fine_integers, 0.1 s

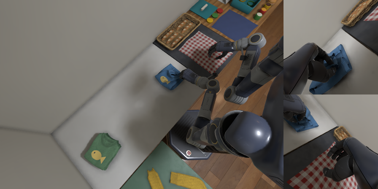R 311 -301 118, 13 5 -99, 93 35 14, 32, tips 15 24 124, 21 70 125, 4 70 125, -13 71 122, -28 73 109. L 389 -85 38, 44 10 -89, -89 12 -43, 0, tips 16 -41 123, 17 -56 124, 7 -45 63, -10 -43 56, -22 -42 51. Base. Camera 247 420 930, 27 -23 -94, -72 -69 -4
31136,-30126,11754,17450,25110,1744,3176,1482,2367,12433,2124,7047,12529,389,7040,12533,-1252,7070,12167,-2776,7279,10936,38940,-8460,3824,-18255,20061,-3223,0,1615,-4053,12256,1738,-5585,12373,666,-4484,6282,-1043,-4255,5595,-2194,-4187,5090,0,0,0

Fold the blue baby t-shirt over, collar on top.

31133,-30131,11755,17447,25105,1735,3206,1480,2346,12434,2121,7052,12527,393,7078,12530,-1250,7082,12167,-2770,7297,10936,38602,-8588,3301,-18023,19754,-3618,0,1661,-4886,11959,1840,-4742,12044,665,-4485,6271,-1064,-4287,5581,-2134,-4128,5107,-15,-4,1
